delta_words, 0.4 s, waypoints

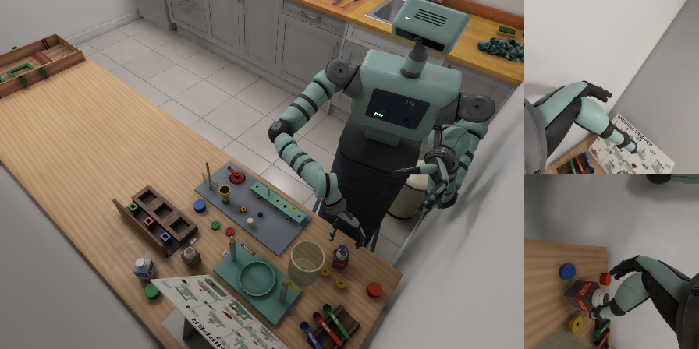R 280 916 468, -12 85 -52, 97 0 -23, 68, tips 13 -1 104, 18 80 105, 3 80 105. L 334 557 414, -94 13 -31, -29 11 95, 81, tips 13 10 103, 18 -89 104, 3 -89 105. Base. Camera 1896, 2 78 63, 100 -2 0

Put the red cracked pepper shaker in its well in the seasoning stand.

R left 6 down 37 near 23 tipaway 0 close 5t500503500i500498500m500497500 L right 0
